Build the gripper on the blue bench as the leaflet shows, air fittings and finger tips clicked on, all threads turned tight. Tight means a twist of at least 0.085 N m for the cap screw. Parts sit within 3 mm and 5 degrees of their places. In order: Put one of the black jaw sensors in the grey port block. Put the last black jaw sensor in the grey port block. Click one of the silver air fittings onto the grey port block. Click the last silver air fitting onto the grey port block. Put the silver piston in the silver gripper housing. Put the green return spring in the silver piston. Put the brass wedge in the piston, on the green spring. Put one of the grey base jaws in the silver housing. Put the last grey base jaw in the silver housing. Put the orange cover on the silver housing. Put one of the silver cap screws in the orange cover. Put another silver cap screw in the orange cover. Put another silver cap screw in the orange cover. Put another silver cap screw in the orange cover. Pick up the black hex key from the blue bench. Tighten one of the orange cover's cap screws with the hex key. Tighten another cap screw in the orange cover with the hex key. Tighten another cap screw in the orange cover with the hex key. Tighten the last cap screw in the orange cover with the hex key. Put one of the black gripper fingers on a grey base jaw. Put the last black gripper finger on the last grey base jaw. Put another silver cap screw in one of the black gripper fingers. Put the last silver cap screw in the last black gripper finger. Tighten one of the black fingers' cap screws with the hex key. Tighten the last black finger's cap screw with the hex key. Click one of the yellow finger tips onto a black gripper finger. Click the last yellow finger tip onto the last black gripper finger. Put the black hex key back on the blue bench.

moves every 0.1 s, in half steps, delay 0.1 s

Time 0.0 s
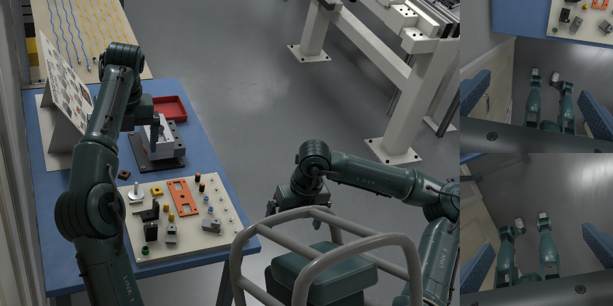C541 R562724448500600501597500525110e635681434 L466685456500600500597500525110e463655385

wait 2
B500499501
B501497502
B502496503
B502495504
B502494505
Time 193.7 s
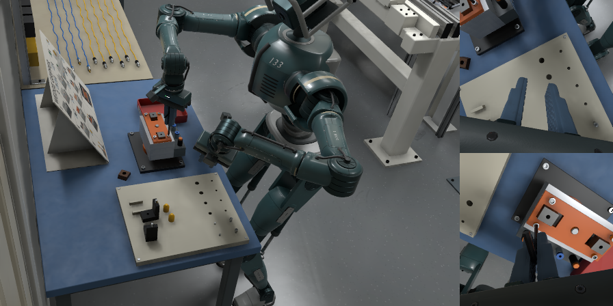C541 R482756572499600499410499544005e475704647 L513754532484588545591531473024e592706478

R500510500499588498500
R500504500499606498500
R500504500502608499500
R500504500502608499500e501490502
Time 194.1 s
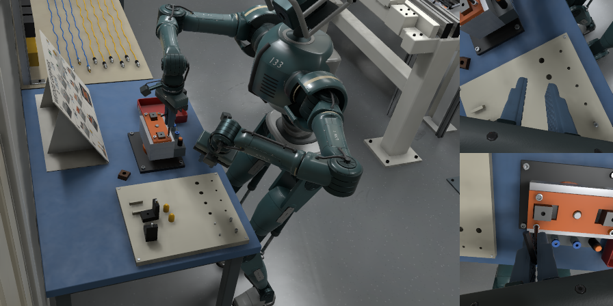C541 R482756572499600499446500584005e475704648 L514754532483588545591531473024e592706478

R500504500500610500500
R500504500500610500500
R500504500500610500500
R500504500499610498500
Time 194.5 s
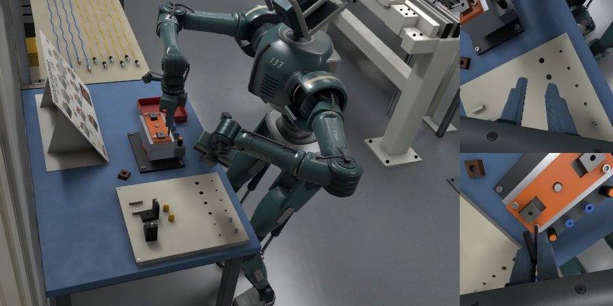C541 R482756572499600499525501597005e475702647 L514754532484588545591531473024e592706478

R500504500499610498500
R502504499502610499500
R502504499502610499500
R502504499500608500500
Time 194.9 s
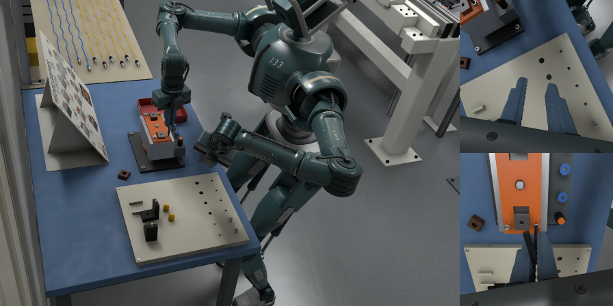C541 R482756572499600500589501546005e475701647 L513754532483588545591531473024e592706478

R500504500499610498500
R500504500499610498500e502488499
R502504499500610500500
R502504499500610500500
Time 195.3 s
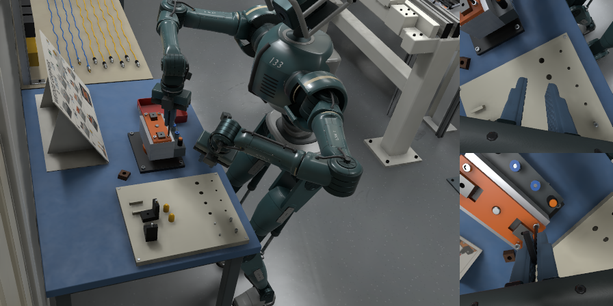C541 R482756572499600499594501466005e475699647 L513754532483588545591531473024e592706478

R499504498499610498500
R499504498499610498500
R499504498500608500500
R500504500500608500500
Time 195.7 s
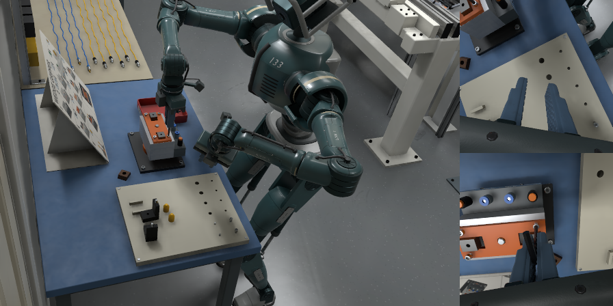C541 R482756572499600499538500407005e476697647 L514754532483588545591531473024e592706478

R500504500499610498500
R500504500499610498500
R500504500502610499500
R500504500502610499500
